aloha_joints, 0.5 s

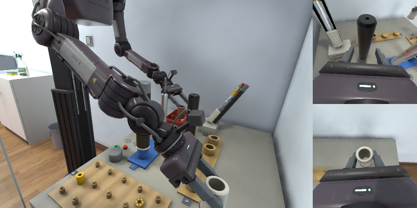R joints 25 20 1 37 -13 -12 15, 671 -434 147, 76 -9 -64, -12 -99 -1, 46. L joints -2 14 -24 77 -11 -7 8, 533 66 156, 73 -46 -50, -53 -85 0, 66. Torso joints 928. Base. Camera 617 -699 420, -27 90 -34, 96 29 3
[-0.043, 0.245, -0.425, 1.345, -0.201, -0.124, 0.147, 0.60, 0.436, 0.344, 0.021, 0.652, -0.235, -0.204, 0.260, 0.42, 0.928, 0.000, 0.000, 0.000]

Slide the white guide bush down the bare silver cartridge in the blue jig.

[-0.046, 0.248, -0.424, 1.352, -0.201, -0.127, 0.148, 0.60, 0.382, 0.352, 0.032, 0.778, -0.236, -0.275, 0.280, 0.33, 0.928, 0.000, 0.000, 0.000]
